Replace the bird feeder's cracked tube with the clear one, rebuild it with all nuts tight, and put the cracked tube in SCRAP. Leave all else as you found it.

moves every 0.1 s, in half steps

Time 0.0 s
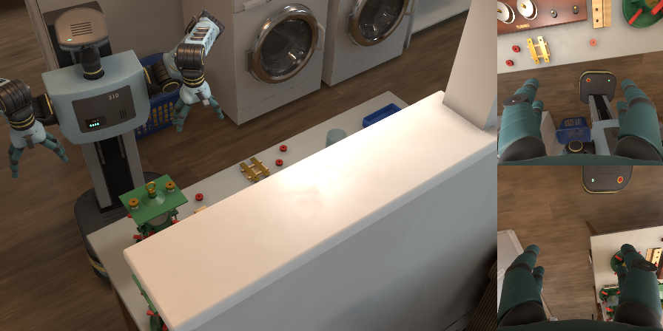C545 R356761516500600500591500542112t519434631i519566631m481566631r481434631e307736566 L459769567500600500409500458112t519566631i519434631m481434631r481566631e464738640

R500500502 L500500502
R500496502 L500496502
R500490502e502492498 L500490502e500492498
R500480502e502480498 L498480502e500480498
R497468504e500468498 L498468502e500466498
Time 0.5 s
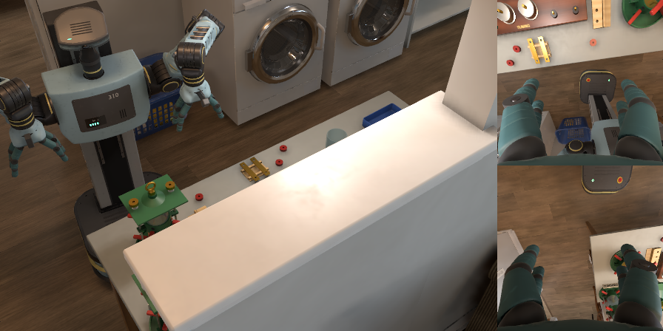C545 R357759516500600500591500542112t519434631i519566631m481566631r481434631e307735566 L459768567500600500409500458112t519566631i519434631m481434631r481566631e464737640

R497456504e500458498 L497456504e500456498
R498446502e504450499 L500446502e498450498
R500436502e509446498 L500436502e497446495
R500434502e511446498 L500434502e497446493
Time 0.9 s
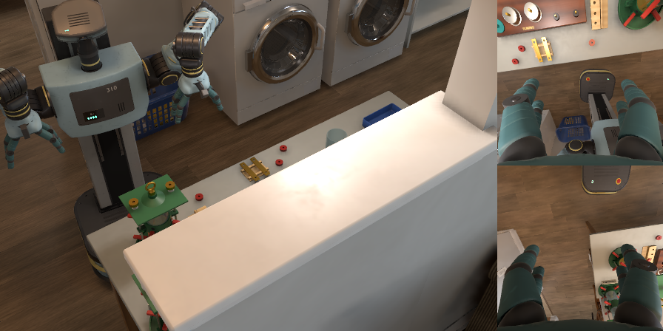C545 R356751516500600500591500542112t519434631i519566631m481566631r481434631e307727566 L459759567500600500409500458112t519566631i519434631m481434631r481566631e464729640

R500438502e507448497 L500438502e497446495
R500444502e504448499 L500444502e498448498
R500448502e502448498 L500446502e498448498
R500450502e500448498 L498450502e500448498
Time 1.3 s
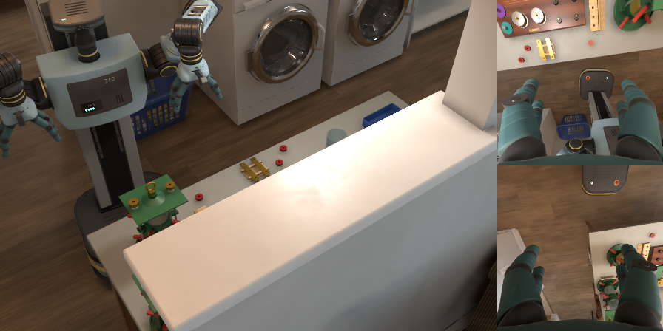C545 R356741516500600500591500542112t519434631i519566631m481566631r481434631e308717566 L459749567500600500409500458112t519566631i519434631m481434631r481566631e463720640

R500448502e500448498 L498448502e500448498
R498446502e502448498 L500446502e500448498
R498446502e502448498 L500446502e500448498
R497444504e502448498 L500446502e500448498
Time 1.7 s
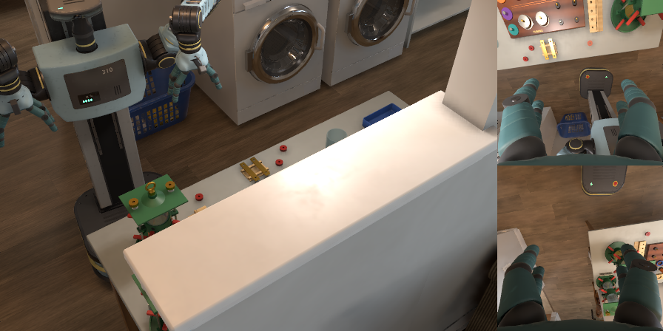C545 R356732516500600500591500542112t519434631i519566631m481566631r481434631e308708566 L459740567500600500409500458112t519566631i519434631m481434631r481566631e463711640

R499448504e500448498 L498448502e500448498
R499446504e502448498 L500446502e500448498
R500448502e502448498 L499448504e500448498
R500446502e502448498 L499446504e500448498
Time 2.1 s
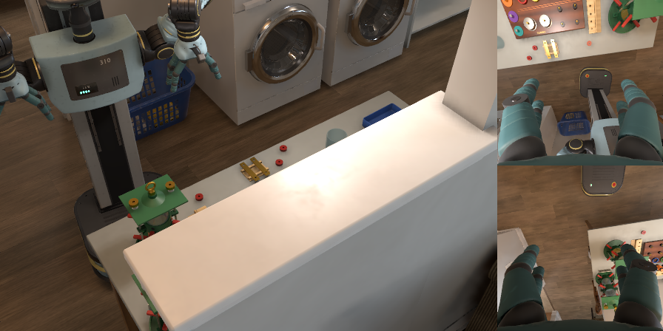C545 R356722516500600500591500542112t519434631i519566631m481566631r481434631e308699566 L459731567500600500409500458112t519566631i519434631m481434631r481566631e464702640

R500448502e502448498 L497446504e500448498
R500448502e502448498 L498446502e498448498
R498448502e502448498 L498448502e500448498
R498446502e502448498 L500448502e500448498
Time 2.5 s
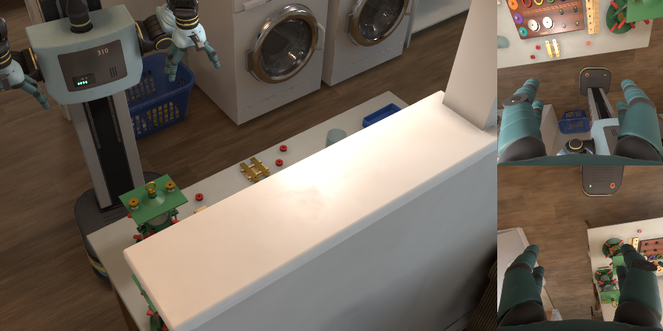C545 R356714516500600500591500542112t519434631i519566631m481566631r481434631e308690566 L459722568500600500409500458112t519566631i519434631m481434631r481566631e464692640

R497448504e500448498 L500448502e500448498
R499448504e502448498 L500448502e500448498
R499448504e502448498 L500448502e500448498
R500448502e502448498 L500448502e500448498
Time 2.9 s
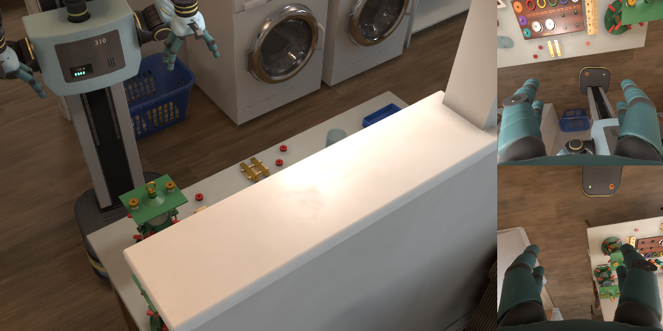C545 R356705516500600500591500542112t519434631i519566631m481566631r481434631e308681566 L459713567500600500409500458112t519566631i519434631m481434631r481566631e464683640

R500454502e498448498 L500454502e502448498
R498462502e496454497 L498462502e504454501
R498474502e496468497 L497474504e502468500
hold
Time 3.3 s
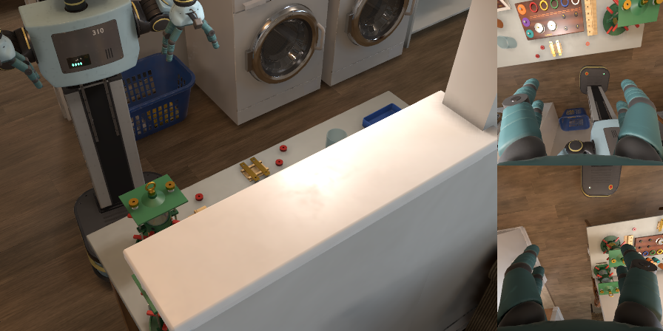C545 R356698516500600500591500542112t519434631i519566631m481566631r481434631e307673566 L459707567500600500409500458112t519566631i519434631m481434631r481566631e464675640

hold
hold
hold
B505501500
B514502500
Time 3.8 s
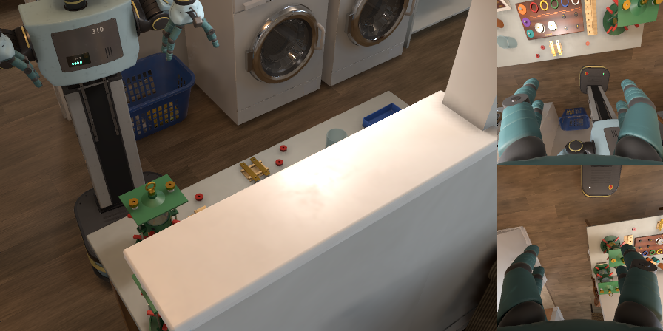C545 R356697516500600500591500542112t519434631i519566631m481566631r481434631e307673566 L459706567500600500409500458112t519566631i519434631m481434631r481566631e464675640

B524504500
B533506500
B541507500
B547508500
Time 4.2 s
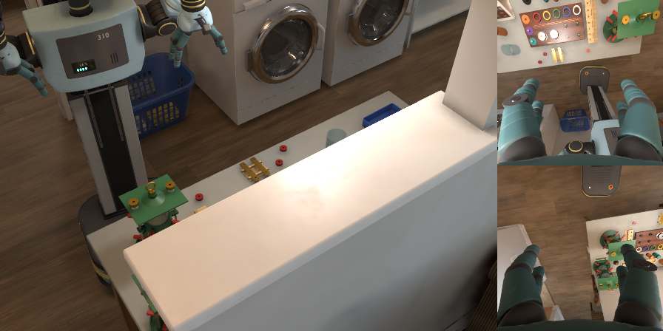C545 R364697505500600500591500542112t519434631i519566631m481566631r481434631e315673554 L467706556500600500409500458112t519566631i519434631m481434631r481566631e472675629

B551509500
B553509499
B553509499
B551509500
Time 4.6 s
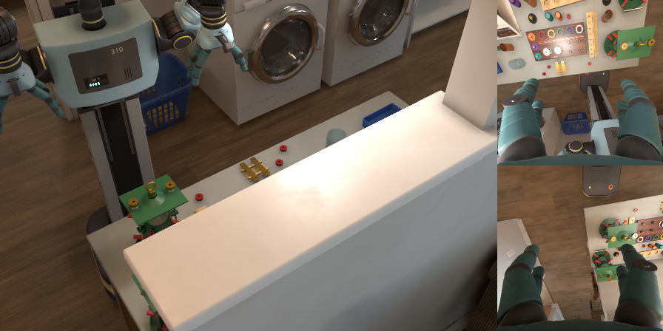C545 R377698486500600500591500542112t519434631i519566631m481566631r481434631e327673536 L480706537500600500409500458112t519566631i519434631m481434631r481566631e485675610

B547508500
B542507500
B534506500
B525504500
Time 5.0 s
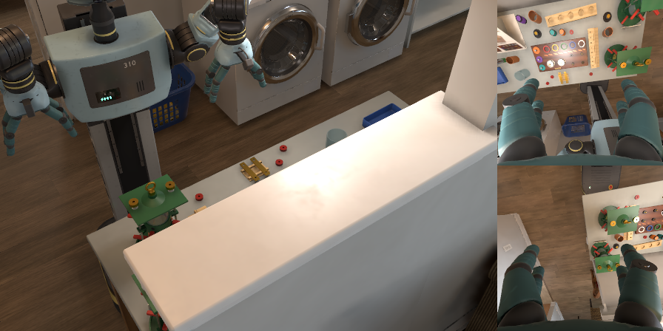C545 R388698470500600500591500542112t519434631i519566631m481566631r481434631e337672521 L490706522500600500409500458112t519566631i519434631m481434631r481566631e495675596

B516502500
R494496509 L495496507
hold
hold
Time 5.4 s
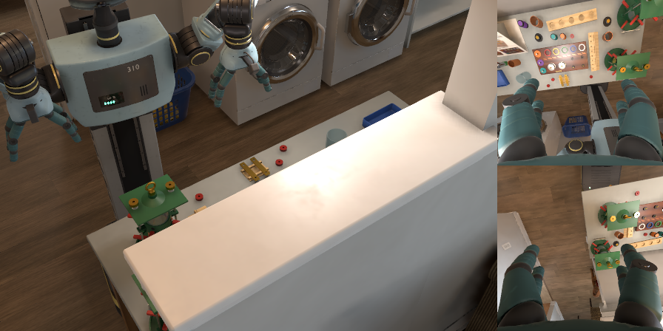C545 R389697468500600500591500542112t519434631i519566631m481566631r481434631e339672518 L492706519500600500409500458112t519566631i519434631m481434631r481566631e497675592

hold
hold
R503504496500498498500t500501500i500499500m500499500r500501500 L501504496t500499500i500501500m500501500r500499500
R502518502498492491500t500511500i500489500m500489500r500511500e475510493 L488512498500504500500t500488500i500512500m500512500r500488500e509508496
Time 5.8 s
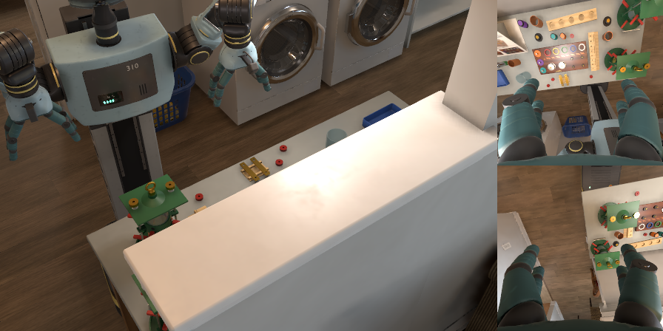C545 R389697467500600500591500542112t519434631i519566631m481566631r481434631e340673518 L492706519500600500409500458112t519566631i519434631m481434631r481566631e497675592

R502536509495484483500t500510503i500485504m500485504r500515504e442524485 L469524500500510500500e518516493
R506568513490468468500t500502500i500497500m500497500r500503500e400556469 L443550497500518500500t500489500i500511500m500511500r500489500e527526485
R510594514488456455500t500502499i500498499m500498499r500502499e372592455 L422572491500524500500t500489500i500511500m500511500r500489500e524524480
R511614514486446444500t500500498i500502498m500502498r500498498e362626453 L407590484500528500500t500489500i500511500m500511500r500489500e513518474
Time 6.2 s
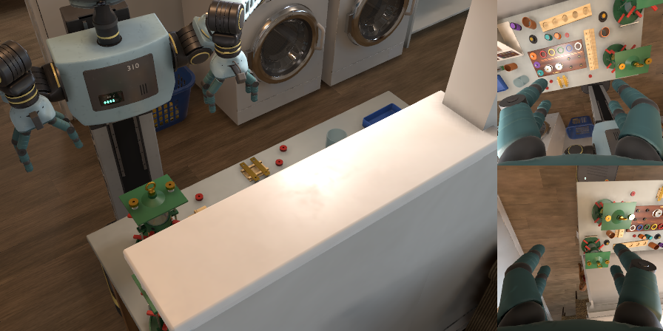C545 R391708469515599497582489556099t519442632i519557633m481557633r481443633e325680514 L485714518500600500406500466088t519551631i519447631m481447631r481553631e501678590

R511620514485444440500t500502499i500499499m500499499r500501499e372638467 L400596481500532500500t500489500i500511500m500511500r500489500e502512470
R511622516483444438500t500508502i500487502m500487502r500513502e385640486 L397598482500532502500t500489500i500511500m500511500r500489500e493508462
R510622520483444438500t500525501i500462499m500462499r500538499e402634503 L397598486500534502500t500489500i500511500m500511500r500489500e488508455
R512622521483442438500t500506501i500492501m500492501r500508501 L399600487500534502500t500489500i500511500m500511500r500489500e482508448
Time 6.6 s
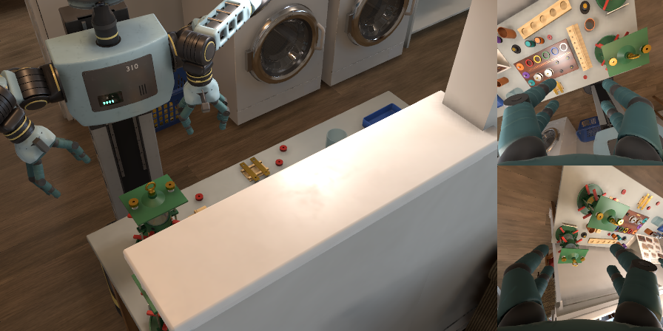C545 R394728471549587499552472580076t519452633i519544633m481544633r481456633e305703510 L468730515501600501401501484061t519537631i519460632m481460632r481540632e500679584

R513626519483442440500t500493498i500511498m500511498r500489498 L401600485498534502500t500488500i500511500m500511500r500489500e475510440
R511628516483442440500 L403598483500532502500t500495500i500511500m500511500r500489500e470512435
R511630514485442440500 L407596484500530502500t500495500i500505500m500505500r500495500e468514433
R510630514485442440500 L425586488500524502500i500505499m500505499r500495499e471516441
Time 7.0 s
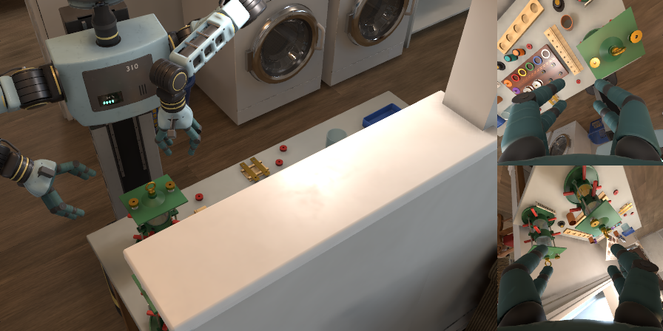C545 R397749474574565514510469595090t519446631i519553632m481553632r481447632e296721514 L451747512501600501400501504040t519528632i519472632m481472632r481528632e495681573

R508630514483444440500 L446574494498518502500t500491498i500511497m500511497r500489497e478516455
R508632512483446440500t500499500 L472550499t500498499i500502499m500502499r500498499e489512473
R510632512483446440500 Lt500501500i500500501m500500501r500500501e496506487
R516628513484450444500e577546425 L500508502500502502500i500497501m500497501r500503501e501502496
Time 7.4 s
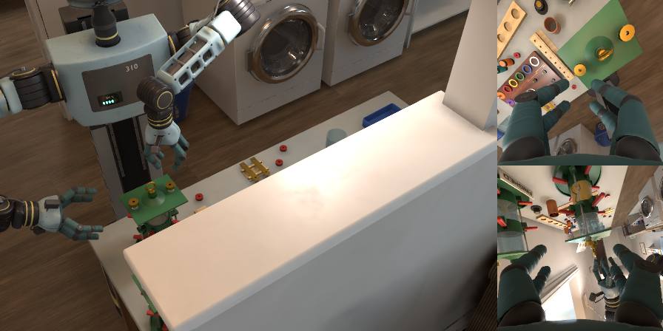C545 R398771476585539536469481593094t519445631i519555632m481555632r481445632e300726508 L444757511501600500401501511031t519523631i519476630m481476630r481524630e492683567

R523616517484454448500e585560431
R534588525489468461500e576556445
R541558532492480476500
R533528529
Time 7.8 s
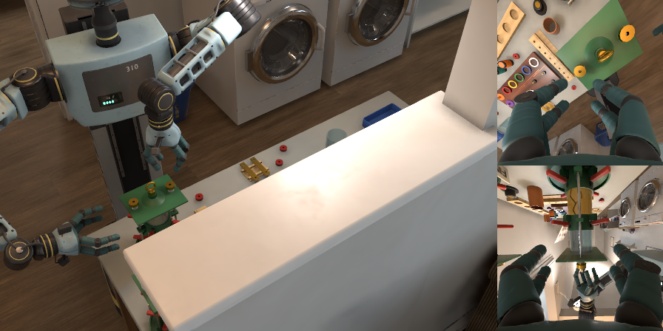C545 R403787480582521553446498584094t519445631i519555632m481555632r481445632e313735498 L444757510500600500401500512034t519525631i519475631m481475631r481525631e492683567

hold
R506502509
hold
hold
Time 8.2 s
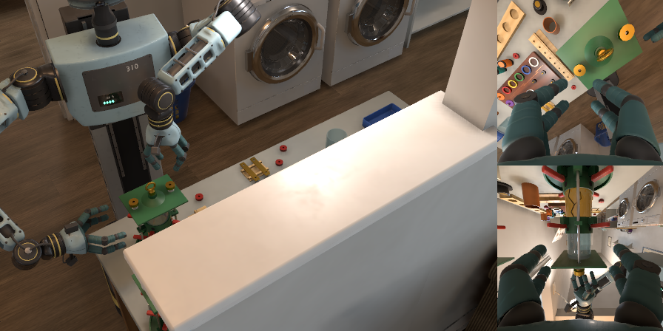C545 R406789482582520554445500584094t519445631i519555632m481555632r481445632e314736497 L444757511500600500401500512034t519525631i519475631m481475631r481525631e492683567

hold
R502498502
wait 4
R501498504 L501498506
hold
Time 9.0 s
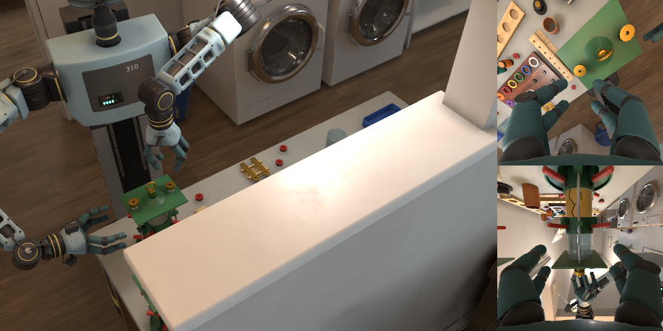C545 R406789482582521554445500584094t519445631i519555632m481555632r481445632e314736497 L444757511500600500401500512034t519525631i519475631m481475631r481525631e492683567

hold
R501498504
hold
hold
R512502510 L504502503500514500500
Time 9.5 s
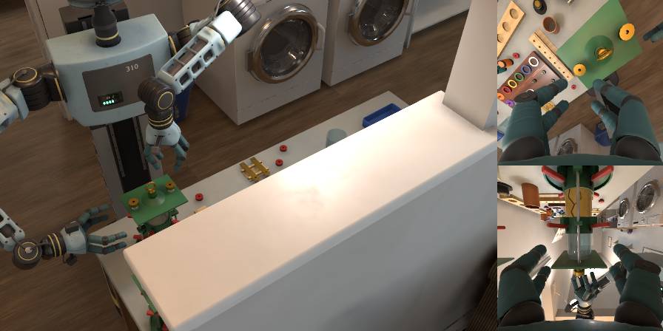C545 R406789482582521554445500584094t519445631i519555632m481555632r481445632e314736497 L444757511500600500401500512034t519525631i519475631m481475631r481525631e492683568

R529506520 L506504501500530500500
R550512534 L510508500500552502500
R567516543498500500500 L513510498500570502500
R574518549 L515512497500580500500e520526490
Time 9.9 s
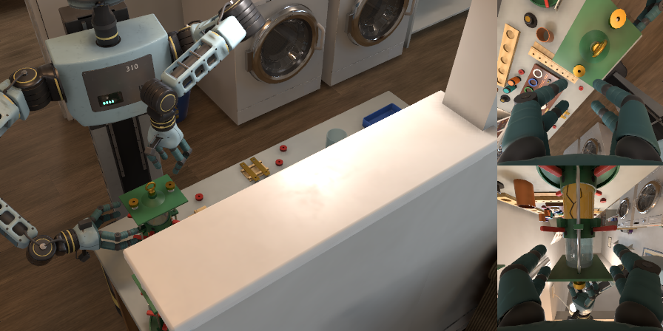C545 R414791487582521554445500583094t519445631i519555632m481555632r481445632e317737495 L445759510500600501409499542034t519525631i519475631m481475631r481525631e494686567

R572518548 L513510494498584500500e516524489
R568516548 L512510492498584500500e514524489
R562514547 L510510492500584500500e515528487
R553512541 L508512491500584500500e513528486
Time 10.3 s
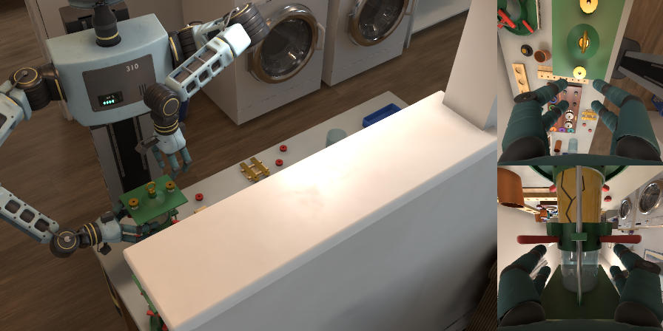C545 R426794495582521554445500583094t519445631i519555632m481555632r481445632e323740493 L447760509500600500441500581034t519525631i519475631m481475631r481525631e497690565

R543510533 L508512489500584500500e513528486
R527506519 L506518489500582502500e511530484
R514502511 L504524491500576500500e509530483
L503530494500556500500e505526485
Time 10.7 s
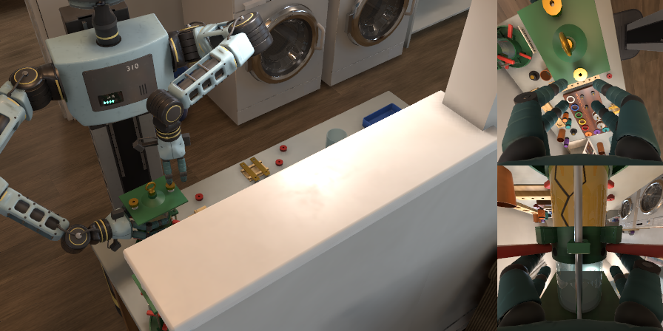C545 R431795498582521554445500584094t519445631i519555632m481555632r481445632e326741492 L448764507500600500484499599034t519525631i519475631m481475631r481525631e499695562

L500532498498534500500
L500524500
L500514502
L500506502500502500500
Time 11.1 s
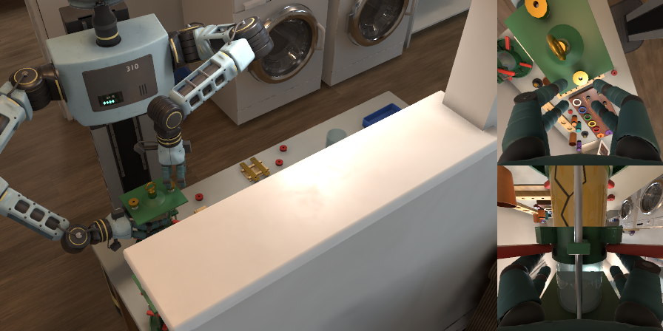C545 R431795498582521554445500584094t519445631i519555632m481555632r481445632e326741492 L448768506500600500494500600034t519525631i519475631m481475631r481525631e500697561

hold
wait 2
R502500502
Rt500506500i500495500m500495500r500505500
R503500505t500512500i500489500m500489500r500511500
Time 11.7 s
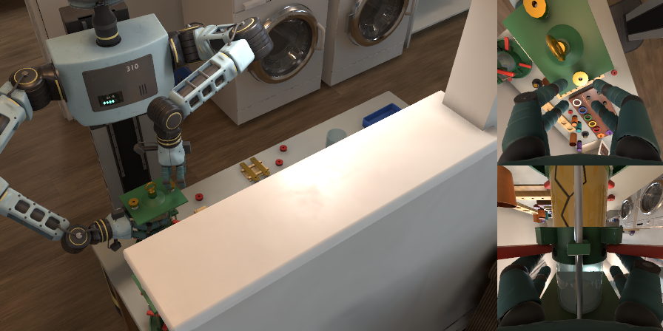C545 R431795498582521554445500584092t519446631i519554632m481554632r481446632e326741492 L448768506500600500495500600034t519525631i519475631m481475631r481525631e499698561

Rt500512500
R502500502t500512500i500490500m500490500r500510500
Rt500499500i500490500m500490500r500510500
Ri500501500m500489500r500511500
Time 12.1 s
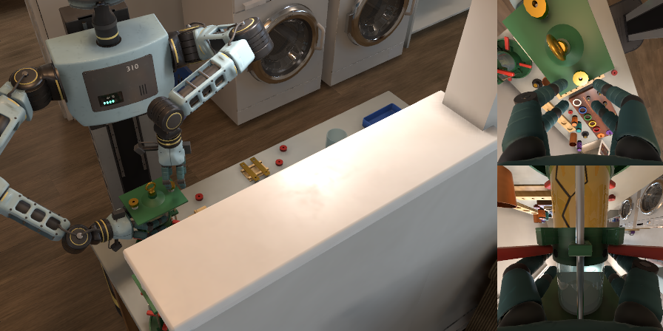C545 R431795498582521554445500584073t519456631i519545631m481542632r481458632e327742492 L448768506500600500495500600034t519525631i519475631m481475631r481525631e500698561

Rt500513500i500482499m500485499r500515499
Rt500528496i500463493m500467492r500533492
Rt500537491i500449483m500453482r500548482
Ri500449483r500547483
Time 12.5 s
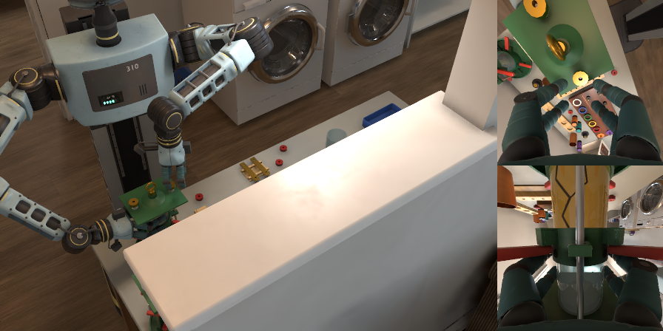C545 R431796498582521554445500584069t519458631i519543631m481539632r481462631e327742492 L448768506500600500495500600034t519525631i519475631m481475631r481525631e500698561

R499498504t500534492m500453482
R499498504502500500500
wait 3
L499512504
L499524504
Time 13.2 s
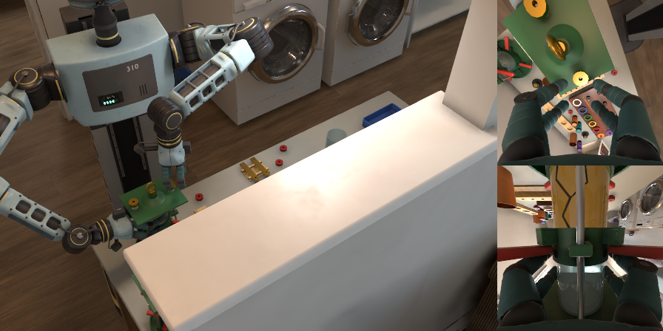C545 R431796498581521554445500583069t519458631i519543631m481539632r481462631e327741492 L448768506500600500495500600034t519525631i519475631m481475631r481525631e500698561

L499532506
L501532506
L501522504
Lt500494500i500506500m500506500r500494500
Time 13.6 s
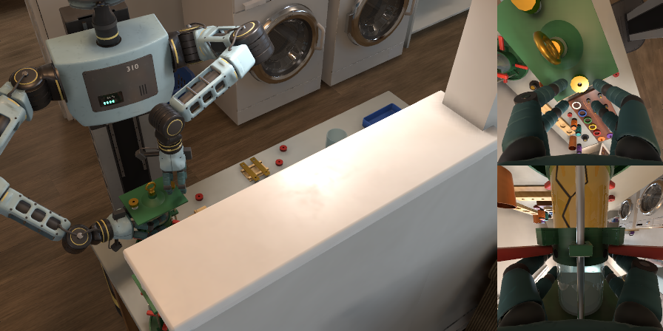C545 R431796498582521554445500583069t519458631i519543631m481539632r481462631e327741492 L448774506500600500495500600034t519525631i519475631m481475631r481525631e500700560

Lt500488500i500512500m500512500r500488500
Lt500488500i500512500m500512500r500488500
L499500504500498500500t500495498i500507498m500507498r500493498
Lt500484492i500525487m500522488r500478488
